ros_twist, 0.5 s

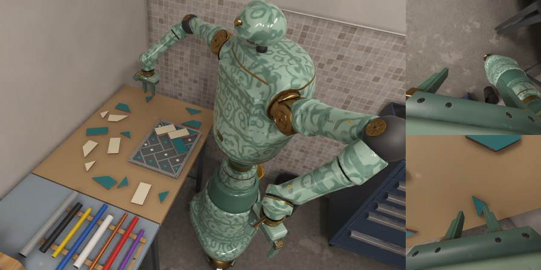R 300 -583 861, 0 1 -100, 63 -77 -1, 43. L 212 441 997, 0 0 -100, -1 -100 0, 110. Base. Camera 599 713 1808, -33 -64 -69, -92 39 8

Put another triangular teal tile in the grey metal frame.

right_twist: {linear: {x: 0.006, y: -0.031, z: -0.022}, angular: {x: 0.00, y: 0.00, z: 0.06}}
right_gripper: {position: 0.043}
left_twist: {linear: {x: 0.000, y: 0.000, z: 0.000}, angular: {x: 0.00, y: 0.00, z: 0.00}}
left_gripper: {position: 0.110}
cmd_vel: {linear: {x: 0.000, y: 0.000}, angular: {z: 0.000}}
